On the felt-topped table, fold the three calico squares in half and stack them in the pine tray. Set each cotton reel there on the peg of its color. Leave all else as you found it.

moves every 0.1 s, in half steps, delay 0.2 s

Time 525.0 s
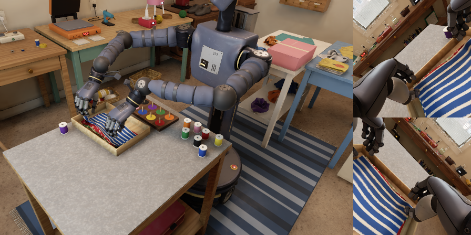C536 R413665478494599487459486410023t515528624i521566625m504566625r487567622l472568610e434622587 L447665449488599491576515563023t515472624i521434625m504434625r487434621l473432609e550617445

L500498500
hold
hold
R497502497t500496500i500504500m500504500r500504500l500505500
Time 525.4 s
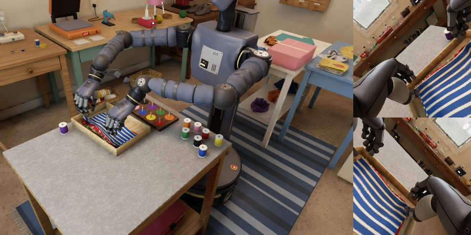C536 R413664478494599487459486410023t515528624i521566625m504566625r487567622l472568610e434621587 L447664449488599491576515563023t515472624i521434625m504434625r487434621l473432609e550616445

R491500494504500499500t500488500i500512500m500512500r500511500l500512500
R485498488507502498500r500511500l500512499
R479498484509500496500
R474498481512500495500
R471496478512500495500m500501500
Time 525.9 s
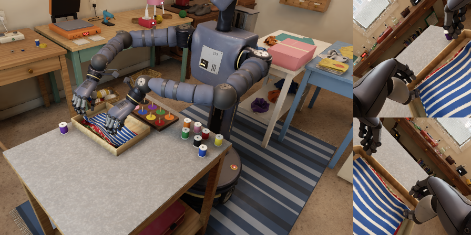C536 R411664477495599490459489410042t515519625i521576625m504576625r487576622l472578610e434621584 L447664449488599491576515563023t515472624i521434625m504434625r487434621l473432609e550616445

R469498477509500496500
R467498477507500496500
R467500477
R465502476502500501500
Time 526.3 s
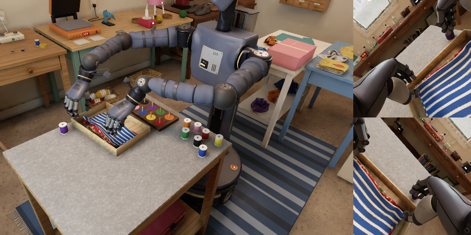C536 R405663473499600498459498409047t515516624i521578625m504578625r487578622l472581609e435619574 L447664449488599491576515563023t515472624i521434625m504434625r487434621l473432609e550616445

R461506475
R462506473
R464510474
R465512476
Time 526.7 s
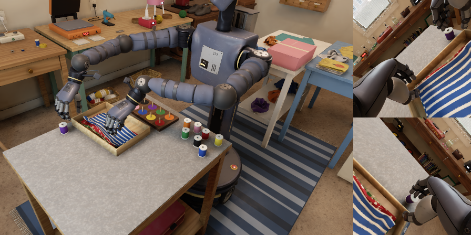C536 R397663468500600500459500409047t515516624i521578625m504578625r487578622l472581609e438619563 L447664449488599491576515563023t515472624i521434625m504434625r487434621l473432609e550616445

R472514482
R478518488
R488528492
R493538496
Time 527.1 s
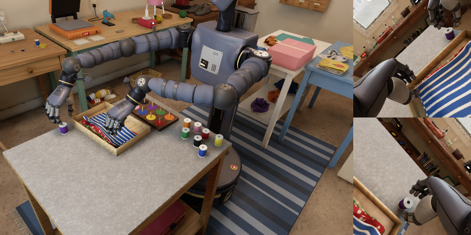C536 R390665463501600500459500409047t515516624i521578625m504578625r487578622l472581609e443619551 L447664449488599491576515563023t515472624i521434625m504434625r487434621l473432609e550616445

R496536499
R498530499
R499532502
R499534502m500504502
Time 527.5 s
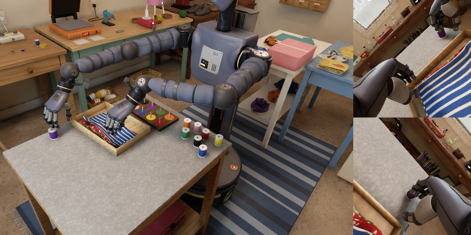C536 R388670462500600499459499409046t515516624i521578625m504576624r487578622l472581609e446620546 L448664449488599491576515563023t515472624i521434625m504434625r487434621l473432609e550616445

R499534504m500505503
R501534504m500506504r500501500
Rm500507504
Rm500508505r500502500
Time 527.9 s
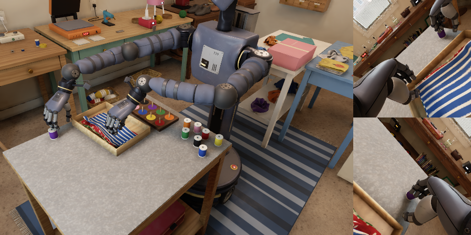C536 R388671461498600497459497409046t515516624i521578625m504574623r487578622l472581609e447621546 L448663449488599491576515563023t515472624i521434625m504434625r487434621l473432609e550616445

Rm500509505
R500528506m500510506
R500524506m500511506
R501520504m500512505r500499500
R501516504
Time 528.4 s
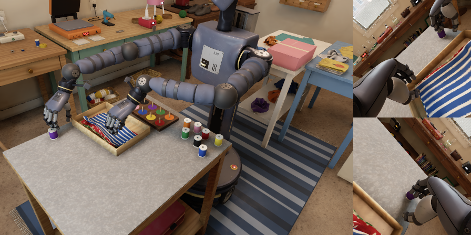C536 R388670461498600497459497409046t515516624i521578625m504574624r487579622l472581609e447621546 L448663449488599491576515563023t515472624i521434625m504434625r487434621l473432609e550616445

R501510504m499513504
R501504502m499513503
R499498502
R500494500
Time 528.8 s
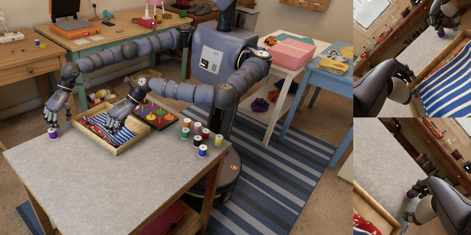C536 R388670462499600499459498409048t515516624i521578625m504579627r487579622l472581609e446621547 L448663449488599491576515563023t515472624i521434625m504434625r487434621l473432609e550616445

R501492498501502498500m500503500
R501492498498502501500m500494498
R498492499493502504500m501491497e481492524
R497492497491504504500
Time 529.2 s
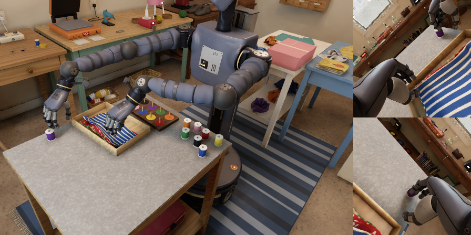C536 R388668462500600499458499409052t515516624i521578625m503588628r487579622l472581609e446620546 L447664448488599491576514563023t515472624i521434625m504434625r487434621l473432609e550616445

R493492496488506505500m500496499
R494496492488506505500
R494498492488506505500
R492498490488508507500
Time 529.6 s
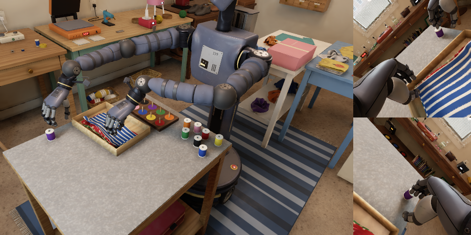C536 R386666461496600492455491411048t515516624i521578625m504579626r487579622l472581609e443620551 L447664449488599491576515563023t515472624i521434625m504434625r487434621l473432609e550616445

R491502489488508507500
R491504487488508505500
R489506487488508505500
R490508485488508507500
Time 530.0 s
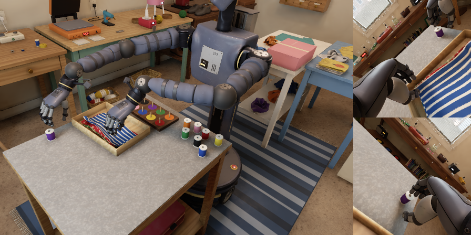C536 R384666458490598483450480415048t515515624i521578625m504578626r487579622l472581609e442622555 L447664449488599491576515563023t515472624i521434625m504434625r487434621l473432609e550616445

R490510485490508508500
R490510485492506506500
R491510489495504505500
R494508492495504503500
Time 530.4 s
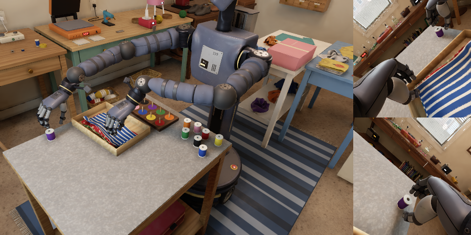C536 R382667455485596477447472420048t515515624i521578625m504578626r487579622l472581609e442623554 L447664449488599491576515563023t515472624i521434625m504434625r487434621l473432609e550616445

hold
hold
R500502500
hold
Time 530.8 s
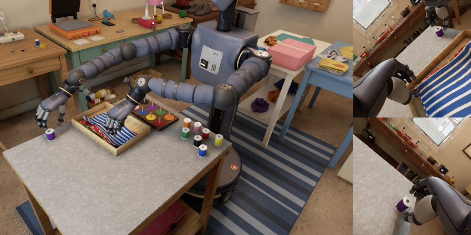C536 R381668453483595475446469422048t515515624i521578625m504578626r487579622l472581609e443624553 L447664449488599491576515563023t515472624i521434625m504434625r487434621l473432609e550616445

Rt500497500i500503501m500503500r500503500l500502500
R499502498
R497502495i500502500
R496502493499502502500
R496500491498502501500
R496500491498502501500
R496502493498502501500
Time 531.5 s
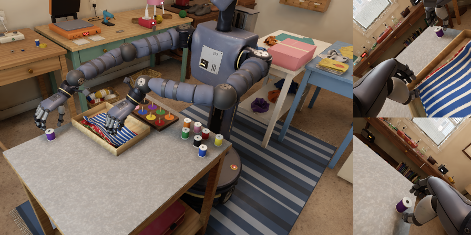C536 R380668452482595474446469422053t515513624i521580625m504581626r487581622l472583609e444624551 L447664449488599491576515563023t515472624i521434625m504434625r487434621l473432609e550616445

R496502493
R498502493499502502500
hold
R498502499
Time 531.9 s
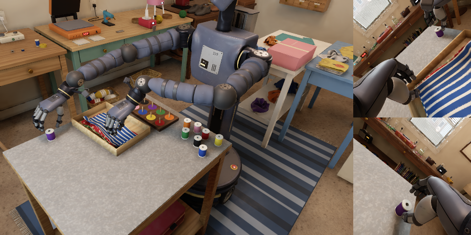C536 R379668450481594473445467423053t515513624i521580625m504581626r487581622l472583609e446624548 L447664449488599491576515563023t515472624i521434625m504434625r487434621l473432609e550616445

R498506499
R500512500
R500514500
R500514500
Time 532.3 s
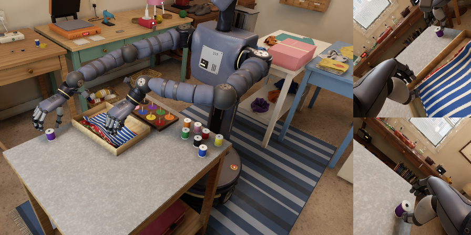C536 R379668450480594473445467424053t515513624i521580625m504581626r487581622l472583609e446625547 L447664449488599491576515563023t515472624i521434625m504434625r487434621l473432609e550616445

R501514498
R500514500
R500514500
R500512500
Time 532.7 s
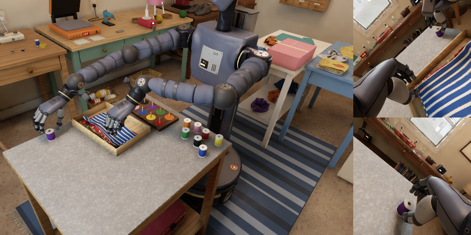C536 R379671450480594473445467423053t515513624i521580625m504581626r487581622l472583609e447626547 L447664449488599491576515563023t515472624i521434625m504434625r487434621l473432609e550616445

R500512500
R500514500
R500516500
R498514499
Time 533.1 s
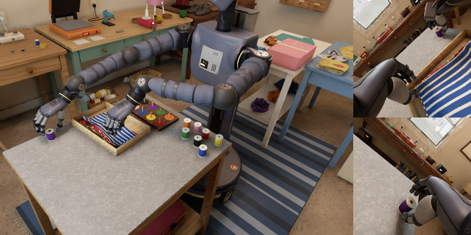C536 R379673450480594473445467423053t515513624i521580625m504581626r487581622l472583609e447627546 L447664449488599491576515563023t515472624i521434625m504434625r487434621l473432609e550616445

R498512499
R501508498
hold
hold
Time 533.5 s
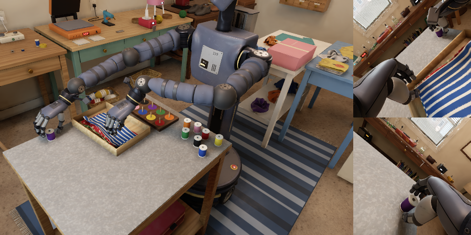C536 R379675450480594473445467423053t515513624i521580625m504581626r487581622l472583609e448628545 L447664449488599491576515563023t515472624i521434625m504434625r487434621l473432609e550616445

hold
Rt500506500i500495500m500494500r500495500l500493500
hold
Ri500495500m500494500r500495500l500493500
Rt500504500i500495500m500494500r500495500l500494500
Rt500504500i500495500m500494500r500495500l500494500
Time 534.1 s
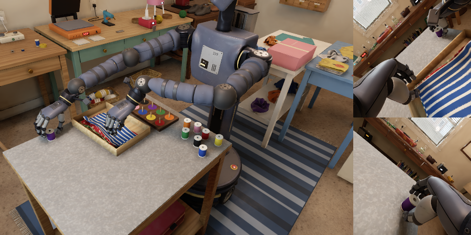C536 R379676450480594473445467423045t515517625i521577625m504577626r487578622l472578609e449628545 L447664449488599491576515563023t515472624i521434625m504434625r487434621l473432609e550616445

Rt500504500i500495500m500494500r500495500l500494500
Rt500504500i500495500m500494500r500495500l500495500
Rt500505500i500495500m500494500r500495500l500495500
Rt499500500i500495500m500499499r500495500l500495500
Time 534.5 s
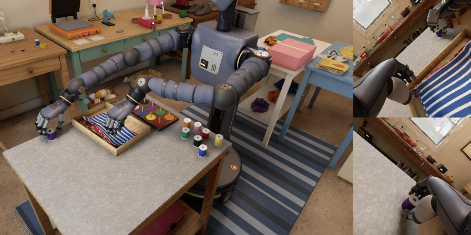C536 R379676450480594473445467423034t515521625i521571625m504570626r487572622l472570609e449628545 L447664449488599491576515563023t515472624i521434625m504434625r487434621l473432609e550616445

Ri500495500r500495500l500495500
Rt500506499i500499500m500497499r500494500l500497500
Rt501512498i500499499m500495499
Ri500498499
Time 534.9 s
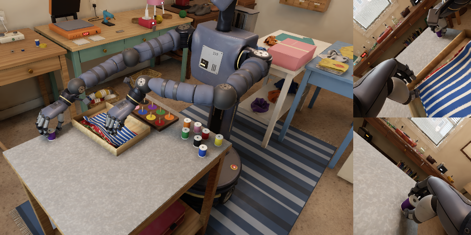C536 R379676450480594473445467423031t515521625i521566626m504568625r488566622l472564609e449628545 L447664449488599491576515563023t515472624i521434625m504434625r487434621l473432609e550616445

Ri500496499r500498500
Rm501494499
hold
hold
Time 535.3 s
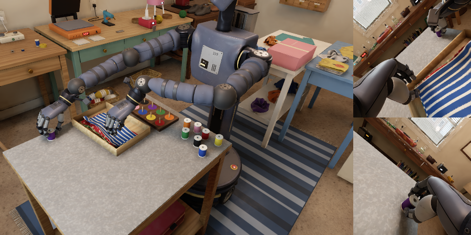C536 R379676450480594473445467423028t515524625i521566625m503567626r488561622l472563609e449628545 L447664449488599491576515563023t515472624i521434625m504434625r487434621l473432609e550616445

hold
R498496499
R498490499
R500482500
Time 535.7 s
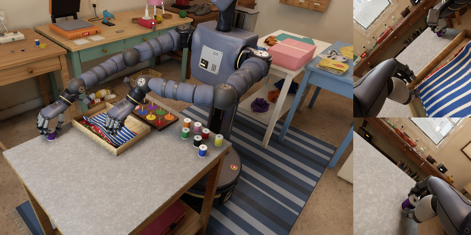C536 R379675450480594473445467423028t516524625i521566625m504567626r488560622l472563609e448628545 L447664449488599491576515563023t515472624i521434625m504434625r487434621l473432609e550616445

R502478501
R502472501
R501466502
R505458505
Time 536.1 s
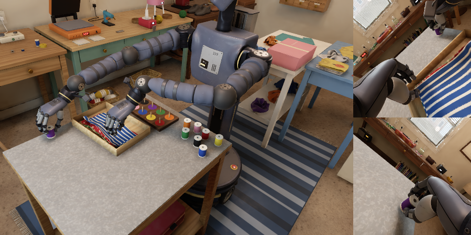C536 R379671450480594473445467424028t516524625i521566625m504567626r488560622l472563609e447627547 L447664449488599491576515563023t515472624i521434625m504434625r487434621l473432609e550616445

R507454512e474468534
R514458516e473466545
R519462522
R524472525500498500500
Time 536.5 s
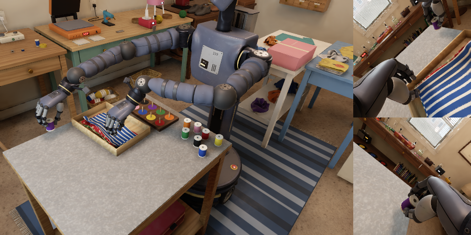C536 R380662452480594473445467424028t516524625i521566625m504567626r488560622l472563609e443622552 L447664449488599491576514563023t515472624i521434625m504434625r487434621l473432609e550616445

R526480528t500510498m500494498
R529484531501496498500
R535484532
R538486535500496500500t500511498
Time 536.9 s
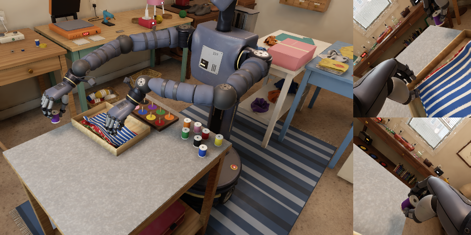C536 R386656457480594473446466423027t516524625i521566625m504567626r488560622l472563609e438619563 L447664449488599491576514563023t515472624i521434625m504434625r487434621l473432609e550616445

R540490538500494500500
R538496537t500512497i500495499m501493497
R536500535501496498500
R537502533501494498500
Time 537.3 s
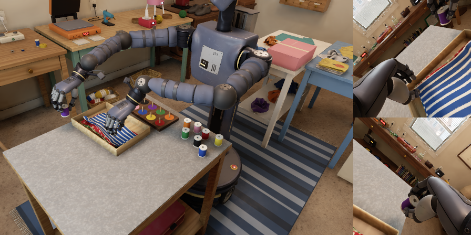C536 R395653466481594472448466421027t516524625i521566625m504567626r488560622l472563609e434618577 L447664449488599491576514563023t515472624i521434625m504434625r487434621l473432609e550616445

R536502535t500513497i499496499e495492542
R536502535500496500500e496490545
R535502532500496500500
R533502530500496500500
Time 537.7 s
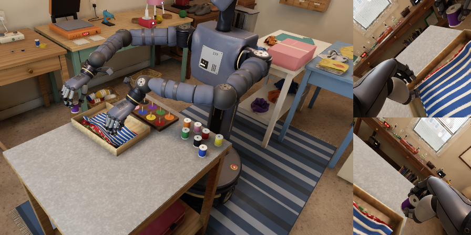C536 R402653472482594472450467420027t516524625i521565625m504566626r488560622l472563609e434618584 L447664449488599491576514563023t515472624i521434625m504434625r487434621l473432609e550616445

R528502526
R525502523501498498500
R520502518
R515502512500498500500
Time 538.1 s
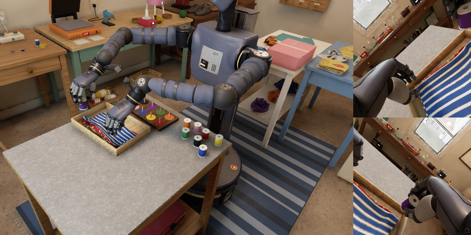C536 R409653479483594471452466419027t516524625i521565625m504566626r488560622l472563609e433618594 L447664449488599491576514563023t515472624i521434625m504434625r487434621l473432609e550616445

R512502509500498500500
R507502506
hold
hold
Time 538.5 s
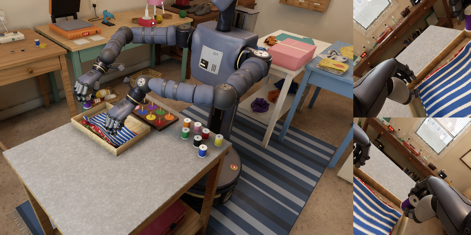C536 R411653481483594471453466418027t516524625i521565625m504566626r488560622l472563609e434618596 L447664449488599491576514563023t515472624i521434625m504434625r487434621l473432609e550616445

hold
R500504500
hold
Re500488500 Le500486500
hold
Re500484500 Le500486500
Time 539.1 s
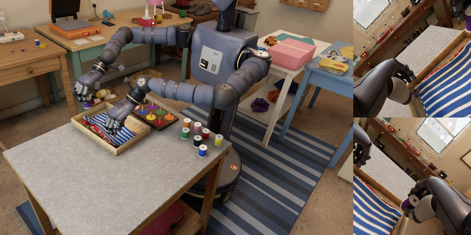C536 R411653481483594471453467418027t516524625i521565625m504566626r488560622l472563609e434618596 L447664449488599491576515563023t515472624i521434625m504434625r487434621l473432609e550616445

Re500486500 L502506501e500488500
Re500482500 Le500484500
Re501482498 Le499484502
Re501480498 Le499482502
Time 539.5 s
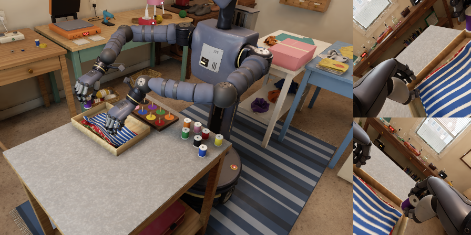C536 R411653481483594471453466418027t516524625i521565625m504566626r488560622l472563609e434615596 L447664449488599491576514563023t515472624i521434625m504434625r487434621l473432609e550614445

Re501480498 Le499480502
Re501480498 Le499480504
Re502476499 Le499478504
R500504500e502474499 Le499478504
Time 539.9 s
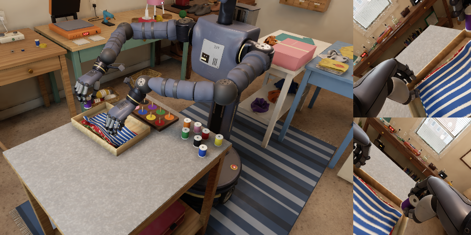C536 R411653481483594471453467418027t516524625i521565625m504566626r488560622l472563609e434612596 L448664449489599491576514563023t515472624i521434625m504434625r487434621l473432609e550611446

Re501474498 L500504500e497478503
Re501478498 Le499480504
Re502478499 Le499480504
Re503476497 Le498476506
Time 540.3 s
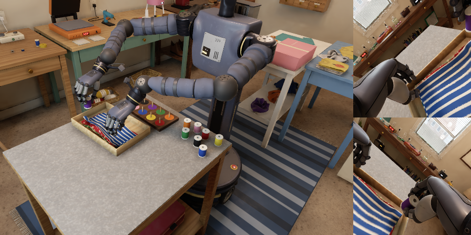C536 R411653481483594471453467418027t516524625i521565625m504566626r488560622l472563609e434608595 L448664449488599491576514563023t515472624i521434625m504434625r487434621l473432609e549608447

Re503474497 Le498476506
Re503474497 Le498476506
Re503476497 Le498476506
Re503476497 Le498476508
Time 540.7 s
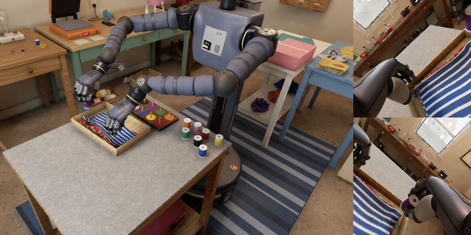C536 R411653481483594471453467418027t516524625i521565625m504566626r488560622l472563609e435604595 L447664449488599491576515563023t515472624i521434625m504434625r487434621l473432609e549604448

Re505476497 Le498476508
Re505476495 Le497476510
Re505474495 Le497474510
Re505474495 Le497474510
